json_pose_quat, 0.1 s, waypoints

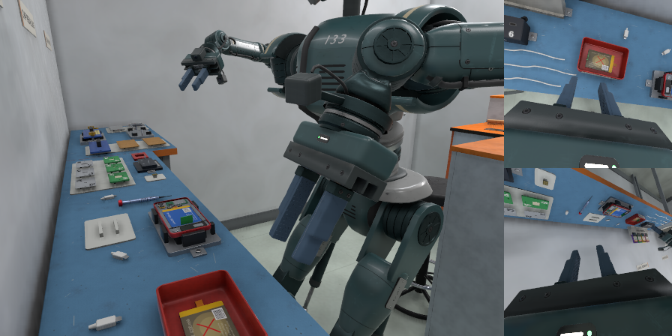R 330 -293 258, 62 53 -58, -65 76 1, 32. L 418 366 120, 50 -4 -87, -5 -100 1, 40. Base. Camera 592 629 290, -42 -86 -28, -90 44 -2
{"right": {"position": [0.330, -0.293, 0.258], "rotation": [0.430, -0.305, 0.834, 0.161], "gripper": 0.032}, "left": {"position": [0.418, 0.366, 0.120], "rotation": [0.013, 0.966, -0.024, 0.258], "gripper": 0.040}, "base": [0.000, 0.000, 0.000]}

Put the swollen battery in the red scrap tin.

{"done": true}
